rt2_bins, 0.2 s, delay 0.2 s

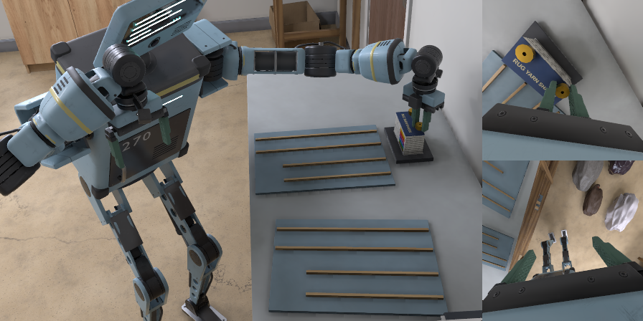R 399 -167 363, 0 0 -100, 0 -100 0, 110. L 550 644 104, 0 0 -100, 100 -5 0, 25. Base. Camera 1382 -614 1088, -65 47 -59, 63 77 -9

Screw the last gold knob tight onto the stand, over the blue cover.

0 128 128 128 128 128 128 0 128 128 128 128 128 38 219 128 128 128
